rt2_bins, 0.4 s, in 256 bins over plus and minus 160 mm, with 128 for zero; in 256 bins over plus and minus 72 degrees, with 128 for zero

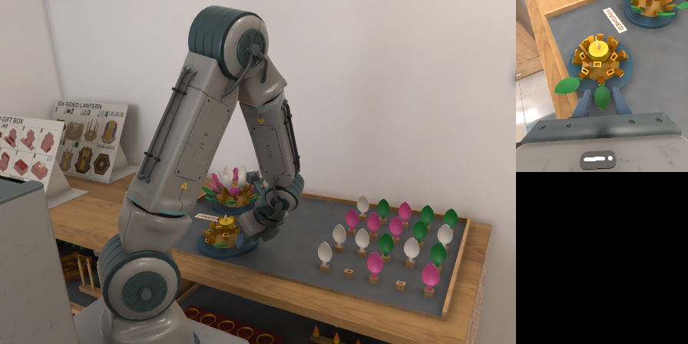R 446 50 53, 24 61 -76, 94 -35 2, 38. Base. Camera -364 -496 568, 80 50 -33, 51 -86 -5

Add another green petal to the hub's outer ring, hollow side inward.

0 126 123 134 128 128 128 163 128 128 128
